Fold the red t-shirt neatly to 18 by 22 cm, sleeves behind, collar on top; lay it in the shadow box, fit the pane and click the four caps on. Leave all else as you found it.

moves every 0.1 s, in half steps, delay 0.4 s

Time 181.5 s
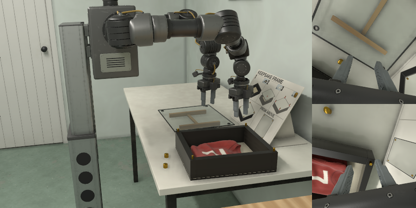C517 R595626613502600496583501556048e566525568 L563627658497600504583500556048e543526700

hold
hold
hold
hold
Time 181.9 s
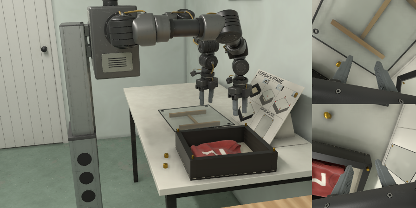C517 R595626615502600496581500558048e568525572 L563626660497600504582500558048e539526703

hold
R490500505502502501504 L494500517500502500503
R481500512502506501509 L488500538498506499508
R471502519502510501500 L482500559496508499500
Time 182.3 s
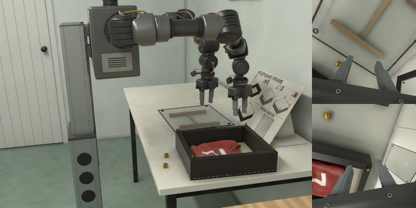C517 R595626615502600496581500558048e568525571 L563627660497600504582500558048e540526703

R466502523502510501506 L476502568496510499506
R460504527504512501500 L475504578496510499500
R458506527506512502507 L471506581494512498507
R458508527506514502500 L472506586494514498500e460492588
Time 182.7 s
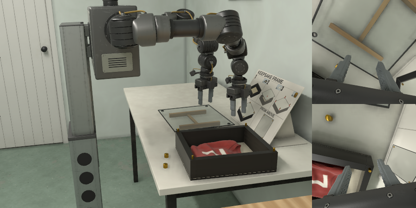C517 R592627617502600497583500555057e568525571 L561627665497600503584500555056e538526709

R455510528506516502506 L470508591494514498506e453492589
R454512530506516502500 L468510595494514498500e448494587
R453514529506514502505 L467512599494514498505e441500589
R454514530506514502500 L467514599494514498500e438502584
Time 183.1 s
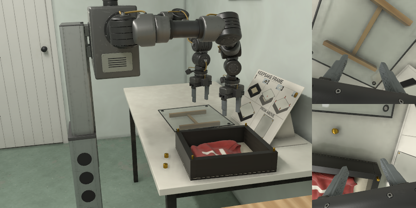C517 R585628621501600500587500549070e568527571 L556628679499600501587501549069e533526721

R454520530505514504504 L468518597494514498505e434510578
R458524527505514504500 L469524593494514498500e427524575
R458528525504514501504 L470528591496514499504e428526567
R461528524504512501500 L471530587497512497500
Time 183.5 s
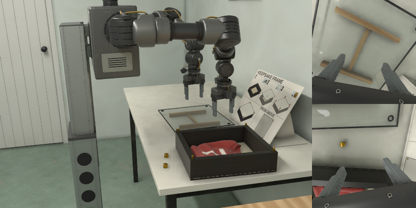C517 R576630627500600503592499540081e568530572 L550629697500600497591501541080e523525738

R463528524504510501504 L471530581497512497504
R469530520504510501500 L474530576496512499500
R472528517504510501500 L480528565496510499500e449526532
R477526515504508501500 L483526556496508499500e456524526
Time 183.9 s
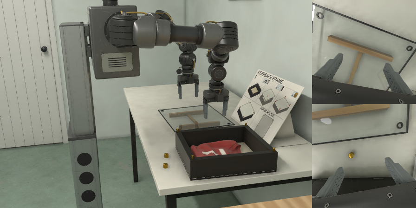C517 R567635633498600506595500530089e566536575 L544635717501600494595501531089e506529754

R481520512504506501500 L484524547498506499500e465522519
R488512508502504501500 L489514528498504499500e481508510
R495506502500502500503 L496504511500502500503
hold
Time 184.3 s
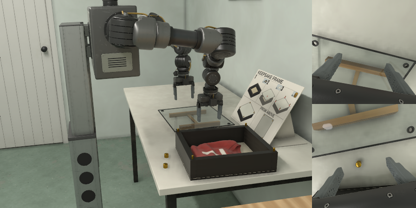C517 R562641636498600509597500524093e565542577 L539641730502600491597500524093e496533761

hold
R501498498
hold
hold
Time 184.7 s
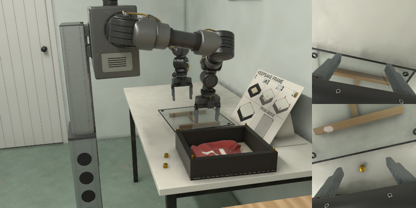C517 R560643638498600510597500522096e564543578 L538642734502600490598500522096e494534762

hold
L500500500
R500506500 L500506500
R499510502 L498510499
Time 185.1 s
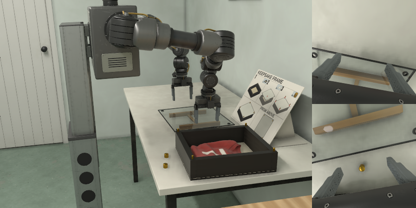C517 R560642637498600510597500522096e564543578 L538642734502600490598500522096e494534762

R497514503 L498512499
R499512502 L499512502
R497512501 L499512502
R499512502 L498512499501500498500
R497512501 L498512499
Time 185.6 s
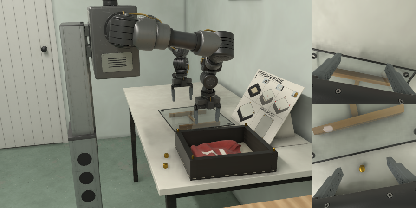C517 R560644638498600510597500522096e564544578 L538644734502600490598501522096e494535762

R499512502 L498512499
R499512502 L499512502
R499512502 L500512500
R499512502 L500512500
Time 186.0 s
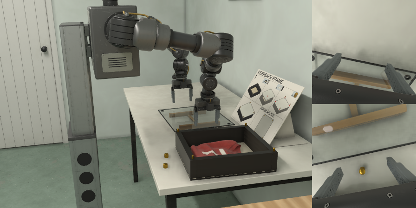C517 R560646638498600510597500522096e564545579 L538646734502600491598500522096e495536762

R499512502 L501512498
R499514502 L499512497
R497514501 L499512497
R497512501 L501512498
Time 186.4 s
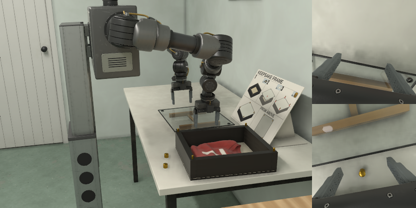C517 R560648638498600509597500522096e563547580 L538648734502600491598500522096e495538762

R499512502 L501512498
R502512501 L501512498
R500512500 L501512498
R499512502 L501514498
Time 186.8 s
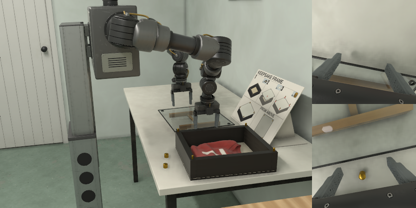C517 R559651639498600510597500522096e562549580 L537651734502600491598500522096e495539761

R497512501 L499512497
R499512502 L499512497
R499512502 L501512498
R499512504 L501512498
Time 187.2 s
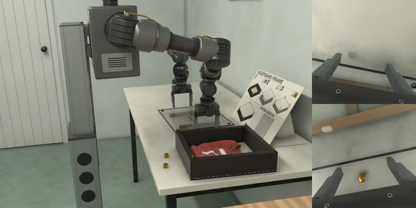C517 R559654639498600509597500522096e561551581 L538654734502600491598500522096e496542760

R499512504 L501512496
R499510504 L502510494498500499500
R499506502
L501502498
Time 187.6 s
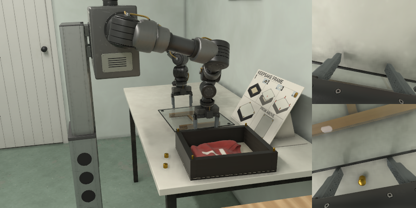C517 R559656640498600510597500522096e561552582 L538656734502600491598500522096e497543759

R500500500
L498500499
hold
R499498502 L500500500
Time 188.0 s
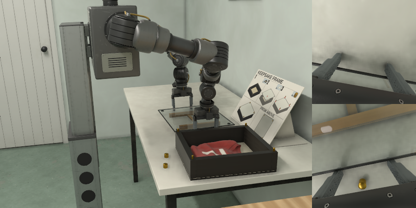C517 R559658640498600509597500522096e560554583 L538658733503599490598500522096e497544759

R500498506 L502500494
R498498512 L502500488
R497500514 L502500484
R495500518 L503500482
R495500519 L505500481
L506500479
R494500521
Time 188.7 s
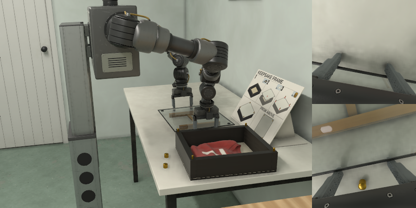C517 R559657641498600509597500522096e560554584 L538658732503599490597500523096e497544759

R492502521506502500500
hold
L505500481
hold
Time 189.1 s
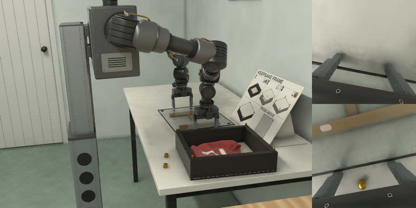C517 R559657641498600507597500523096e559554585 L538658732502600492597500523096e498545758

hold
R495500519 L505498481
R495496519 L505494481
R495490519 L505488481
R493482519 L505480481
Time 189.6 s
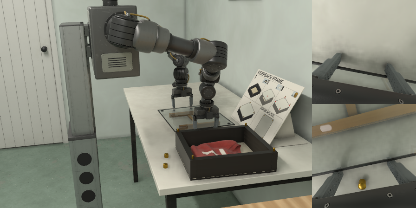C517 R559657641498600508597500523096e559554585 L538658732502600492597500523096e498545758

R492474521 L505474481
R492470521 L505470481
R495468519 L506472479
R495470519 L506474479
R495476519 L506480479
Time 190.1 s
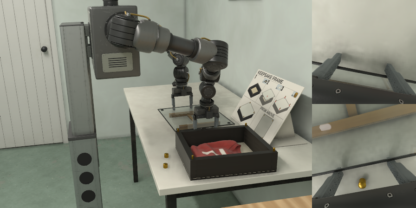C517 R559656641498600508597500523096e560552584 L538655732502600492597500523096e497543759

L505486481
hold
hold
hold
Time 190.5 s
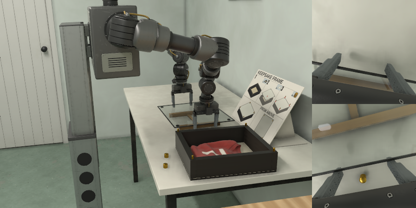C517 R559651641498600508597500522096e561549584 L538651732502600492597500523096e496540760

R494490521 L508492479
R491486518 L508486479
R487478517506504500500 L508480479496504499500
R482472514506506500500 L509474478496506499500
R478466513506508500500 L509468478496508499500
R474462512506508500500 L509462476494508500500
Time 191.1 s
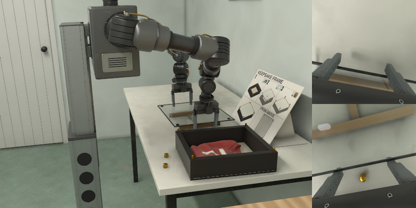C517 R559651641498600507597500522096e561549583 L538650732502600492597500523096e496540760

R470458510506510502500 L509460476494510500500
R469456509506510502500 L509458476494510498500
R465456508506512500500 L510458474496512499500
R463456507506514500500 L512458475494514498500
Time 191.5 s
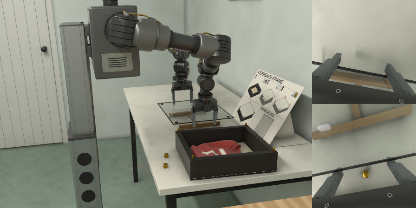C517 R557647640499600508598500520096e562547582 L538647732502600493598499520096e496538761

R459456506506514502500 L513458473494514498500
R459456508506514502500 L511460472494514498500
R457460507506514502500 L511462470496516499500
R455462506506516502500 L511464470496516499500
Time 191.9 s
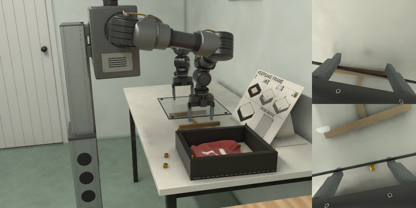C517 R551639638499600508599500512096e564543579 L539639731501600492599500513096e496533761

R453462506506516502500 L512464468494516498500
R455464506506516502500 L510468468494516498500
R454468508506516502500 L510470468494516498500
R456472509506516502500 L510474468496516499500
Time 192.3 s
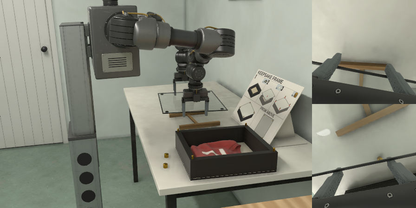C517 R544632635500600508600500503096e565540578 L541632729500600492600500503096e497529761

R460476510506514502500 L510476468494514498500
R464478510506512502500 L508480469494512498500
R470482512506510502500 L507484471494510498500
R476484512506508500500 L506486472494508498500
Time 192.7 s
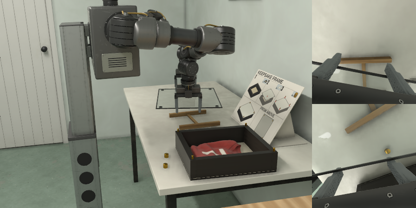C517 R535627633501600508600500492096e565538580 L543626727499600492600500493096e499526760

R484488513506506500500 L505490476494506498500
R490490515 L501494479
hold
hold
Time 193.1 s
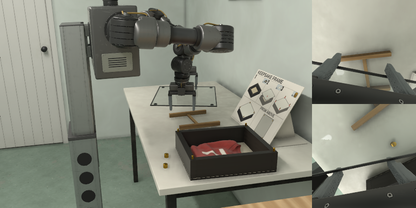C517 R530624632501600508599500485096e564537582 L544624725499600492599500485096e500524759

hold
hold
B500500498
B500500495
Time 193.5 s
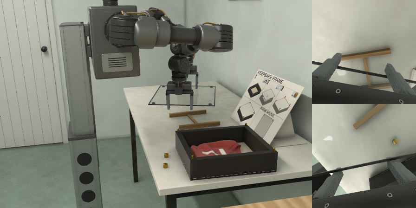C517 R528623632502600508598500482096e564537583 L544623724499600492598500482096e501524759

B500500492
B500500489
B500500487
B500500485
B500500484
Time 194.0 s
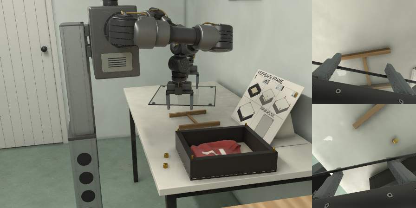C517 R528623631502600508598500481096e564537583 L545623723499600492598500481096e501524759

B500500483
B500500482
B500500482
B500500482
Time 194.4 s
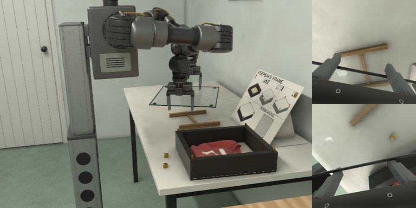C517 R528623628502600508597500478096e563537578 L549623719498600492597500478096e506524757

B500500484
B500500485
B500500486
B500500488
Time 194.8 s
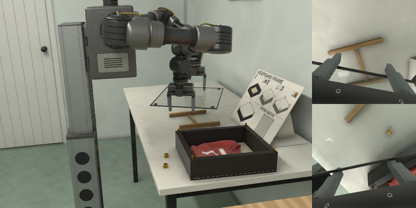C517 R529623623502600508596500472096e560537571 L555623713498600492596500472096e515524752

B500500490
B500500493
B500500496
hold
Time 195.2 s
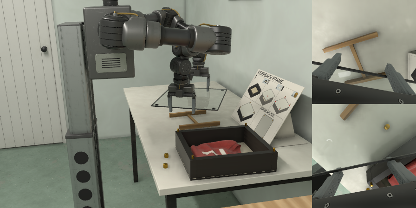C517 R529623620503600507595500469096e559537567 L559623709498600492595500469096e520524750

B500500498
B500500496
B500500493
B500500490
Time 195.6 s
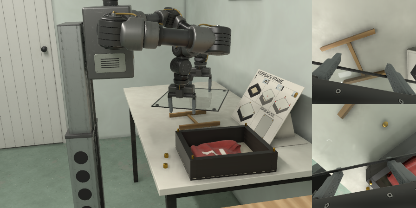C517 R529623618503600507594500467096e558537565 L561623707497600492594500467096e523524748

B500500488
B500500486
B500500485
B500500483
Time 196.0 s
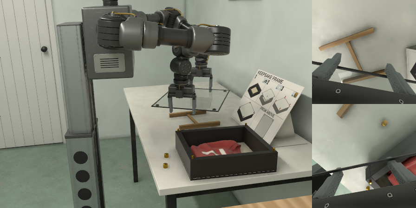C517 R530623617503600507594500465096e557537563 L562623705497600492594500465096e525524747

B500500482
B500500482
B500500483
B500500484
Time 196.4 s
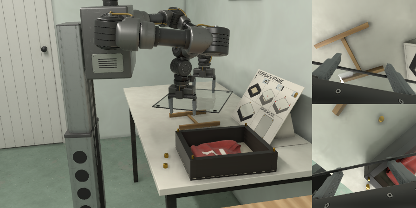C517 R530623613503600507592500461096e555537558 L566623700497600492592500461096e531524743

B500500484
B500500486
B500500488
B500500491
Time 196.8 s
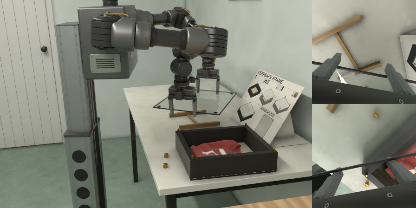C517 R530623609504600507590500457096e552537554 L570623694497600492590500457096e536524740

B500500493
B500500496
hold
B500500498
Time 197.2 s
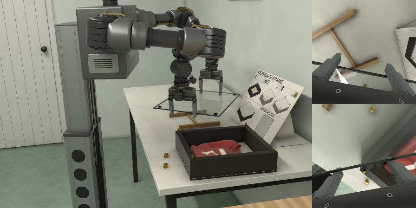C517 R529623606504600507588500453096e549537549 L573623689496600493589500454096e542524735

B500500496
B500500493
B500500490
B500500487
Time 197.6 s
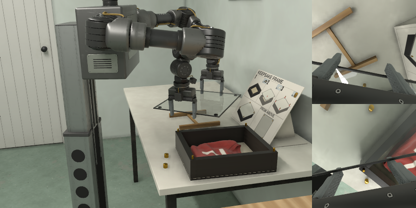C517 R529623605504600507588500453096e549537548 L574623688496600493588500453096e543524734

B500500486
B500500485
B500500483
B500500482
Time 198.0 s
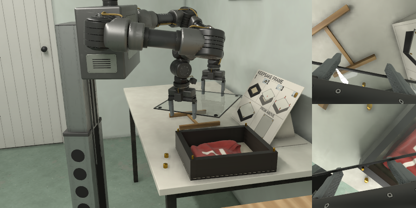C517 R529623603504600507587500451096e548537546 L575623685496600493587500451096e545524733

B500500482
B500500483
B500500484
B500500485
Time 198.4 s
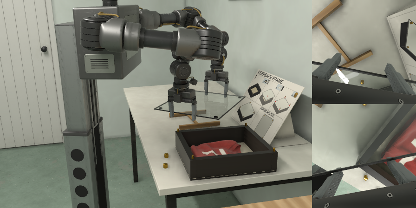C517 R528623599505600507584500446096e544537540 L579623678496600493584500446096e551524727

B500500486
B500500488
B500500491
B500500494
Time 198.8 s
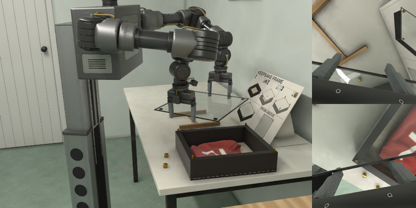C517 R528623595505600506582500442096e540537536 L582623672495600493582500443096e557524722

B500500496
hold
B500500498
B500500496
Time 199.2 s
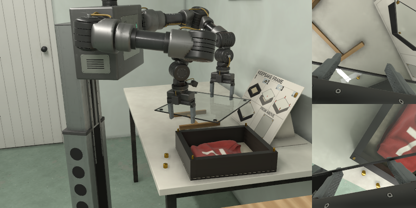C517 R527623592505600506580500440096e538537533 L583623668495600493580500440096e560524718

B500500492
B500500490
B500500488
B500500486
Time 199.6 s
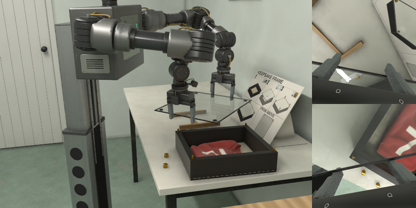C517 R527623592505600506580500440096e538537532 L584623667495600493580500440096e560524718

B500500484
B500500483
B500500483
B500500482
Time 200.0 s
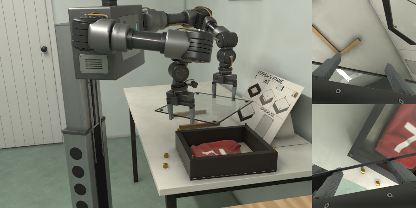C517 R526623589505600506578500437096e535537530 L585623663495600493578500437096e563524715

B500500482
B500500483
B500500485
B500500486
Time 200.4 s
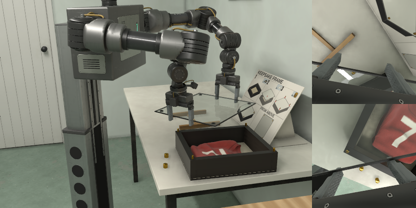C517 R525623585506600506574500433096e530537525 L588623655495600494574500433096e569524707

B500500487
B500500490
B500500492
B500500495
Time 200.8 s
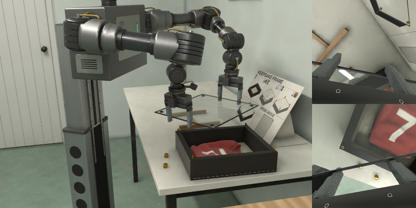C517 R523623581506600506571500430096e526537521 L589623648494600494571500430096e573524702

hold
B500500499
B500500497
B500500494
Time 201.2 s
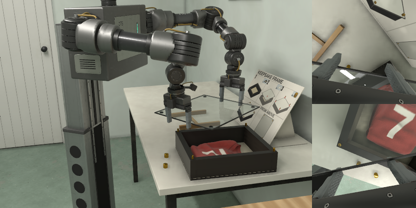C517 R523623579506600505569500428096e524537519 L590623644494600494570500428096e575524698

B500500491
B500500489
B500500487
B500500485
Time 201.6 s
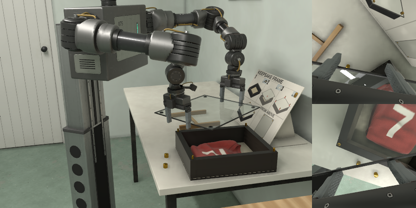C517 R522623579506600505569500428096e523537518 L590623644494600494569500428096e575524698

B500500483
B500500482
B500500482
B500500483
